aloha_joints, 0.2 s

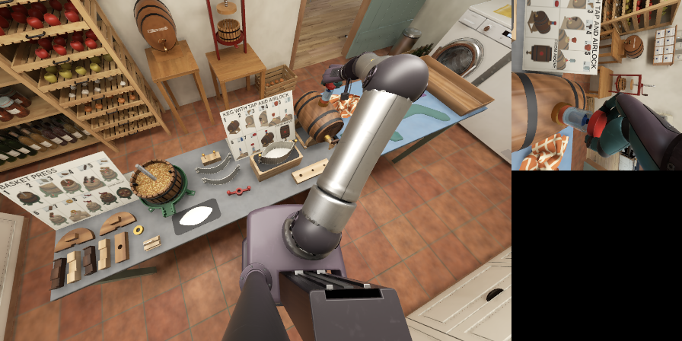R joints 28 50 5 65 -140 -36 51, 737 -232 355, 47 -43 -77, 49 85 -17, 18, tips 17 23 124, 16 68 124, 7 45 62, -11 43 56, -22 42 50. Torso joints 807. Base. Camera 6 151 912, 45 -1 -89, -2 -100 0
[0.481, 0.866, 0.093, 1.135, -2.440, -0.631, 0.897, 0.19, 0.017, 0.023, 0.124, 0.016, 0.068, 0.124, 0.007, 0.045, 0.062, -0.011, 0.043, 0.056, -0.022, 0.042, 0.050, 0.807, 0.000, 0.000, 0.000]

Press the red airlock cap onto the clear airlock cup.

[0.475, 0.867, 0.092, 1.153, -2.440, -0.594, 0.876, 0.04, 0.018, 0.039, 0.120, 0.016, 0.055, 0.122, 0.007, 0.045, 0.062, -0.010, 0.042, 0.056, -0.021, 0.041, 0.051, 0.807, 0.000, 0.000, 0.000]
